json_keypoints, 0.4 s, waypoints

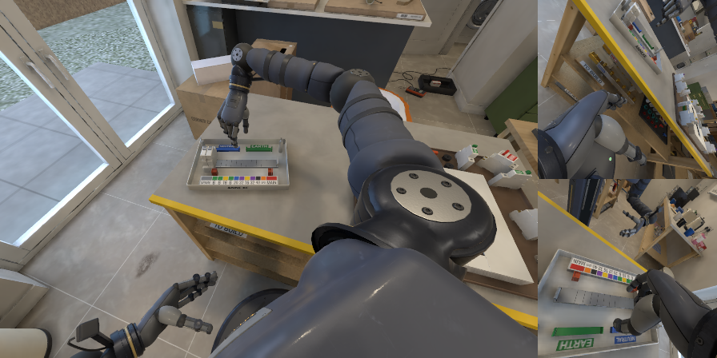R 536 -325 112, 1 -2 -100, -42 91 -2, 39, tips 15 10 124, 15 83 125, 6 43 74, -10 41 66, -21 40 59. L 236 8 26, -60 -78 -18, -76 49 42, 96, tips 15 12 123, 21 -106 124, 4 -106 125, -13 -107 122, -28 -104 102. Base. Head -43 53. Camera 105 -52 545, 44 -41 -80, -68 -73 0
{"right": {"points": [534.6, -322.8, 231.6, 548.1, -351.8, 112.3, 523.5, -298.7, 111.0], "thumb": [15.1, 9.6, 124.4], "index": [15.1, 82.8, 125.3], "middle": [6.2, 43.4, 73.8], "ring": [-9.8, 40.6, 65.9], "little": [-21.4, 39.7, 58.9]}, "left": {"points": [307.8, 102.2, 47.3, 191.7, 36.8, 50.1, 280.4, -19.9, 1.5], "thumb": [15.1, 12.0, 123.1], "index": [21.1, -105.7, 124.2], "middle": [4.0, -106.2, 125.3], "ring": [-12.5, -106.9, 121.5], "little": [-28.1, -104.4, 102.2]}, "base": [0.0, 0.0, 0.000], "head": [-0.748, 0.919]}

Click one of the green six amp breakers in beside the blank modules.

{"right": {"points": [467.1, -426.4, 239.7, 465.4, -457.8, 120.2, 467.8, -399.7, 119.1], "thumb": [15.1, 9.7, 124.4], "index": [15.1, 83.0, 125.3], "middle": [6.2, 43.4, 73.9], "ring": [-9.9, 39.8, 66.0], "little": [-21.4, 38.7, 59.9]}, "left": {"points": [307.5, 102.7, 47.1, 191.4, 37.3, 50.0, 280.2, -19.5, 1.4]}, "head": [-0.747, 0.919]}
